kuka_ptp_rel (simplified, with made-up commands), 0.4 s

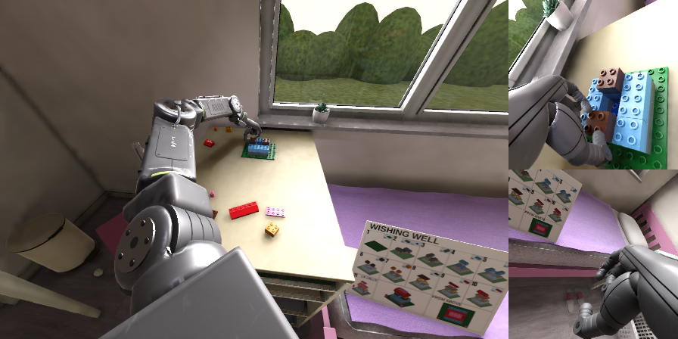R joints 118 104 -116 112 83 -57 2, 418 -471 886, 0 0 -100, 99 14 0, 22, tips 14 15 90, 13 63 92, 5 37 62, -8 34 55, -18 33 50. L joints -58 104 35 54 136 -45 -41, 494 645 875, 1 -1 -100, -100 1 -1, 17, tips 14 -19 89, 14 -59 90, 5 -38 53, -9 -36 47, -18 -35 43. Torso joints 621. Base. Head 55 41. Camera 96 65 1300, 43 62 -66, 82 -57 0

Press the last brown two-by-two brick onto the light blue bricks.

R: PTP_REL {A1 0.02, A2 0.33, A3 0.04, A4 -0.04, A5 0.18, A6 0.03, A7 -0.41}
R: GRIP(22.2)
L: PTP_REL {A1 4.20, A2 -0.94, A3 -1.09, A4 1.69, A5 -3.74, A6 -1.29, A7 2.55}
L: GRIP(1.6)
